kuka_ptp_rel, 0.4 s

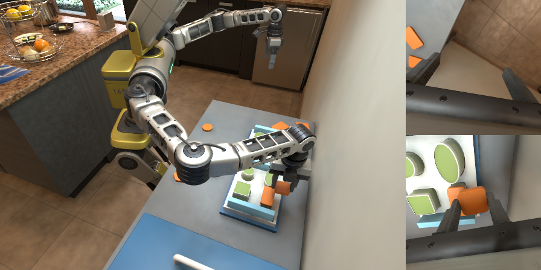R joints 90 57 -91 81 -90 89 -54, 499 -365 114, -1 -1 -100, 98 -21 -1, 45. L joints 98 41 -82 71 91 -105 31, 535 275 232, 0 0 -100, 0 100 0, 110. Torso joints 356. Base. Camera 266 -842 767, -3 74 -68, 100 4 0

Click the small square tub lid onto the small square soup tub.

R: PTP_REL {A1 0.69, A2 -12.56, A3 -0.30, A4 1.11, A5 0.14, A6 0.47, A7 17.90}
R: GRIP(35.3)
L: PTP_REL {A1 0.29, A2 -0.15, A3 0.06, A4 -0.28, A5 0.08, A6 -0.31, A7 -0.10}
SET_torso({t1 -2.9})
